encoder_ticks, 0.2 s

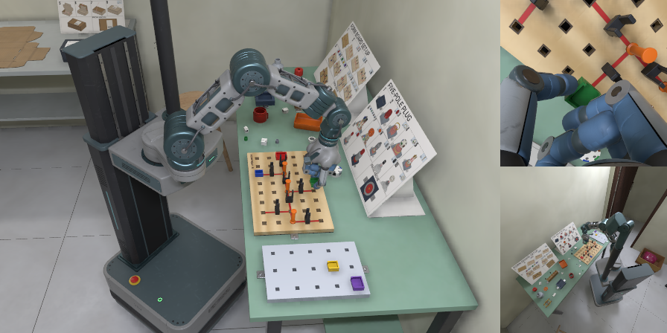R joints 19 -64 37 91 -1 59 -85, 503 229 94, -9 -8 -99, -65 76 0, 26, tips 0 -22 157, -15 0 129, 0 23 158, 23 0 97. Torso joints 579. Base. Camera 934 -705 1042, -45 60 -66, 80 60 1
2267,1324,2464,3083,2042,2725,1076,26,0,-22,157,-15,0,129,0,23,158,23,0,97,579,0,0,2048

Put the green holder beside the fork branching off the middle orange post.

2243,1320,2500,3083,2032,2686,1112,12,0,-16,155,-17,0,127,0,14,154,23,0,99,579,0,0,2048
